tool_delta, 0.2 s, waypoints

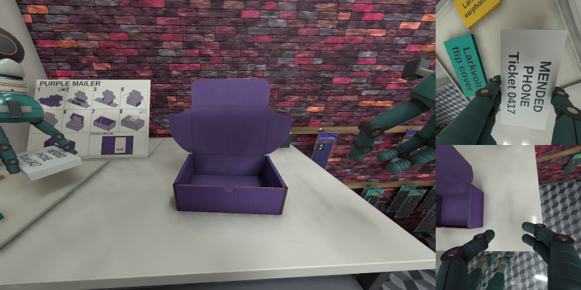R 262 110 215, -19 92 34, 98 20 1, 46, tips 0 -32 145, 12 31 146, -12 31 147. L -450 162 299, -8 99 -14, 48 16 86, 83, tips 0 82 142, 12 -19 157, -12 -19 157. Base. Camera 251, 0 39 92, 100 0 0

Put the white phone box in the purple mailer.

R500500501500500500501t500500500i500500500m500500499 L449512491500499492485t500481508i500513498m500507499 B500500500
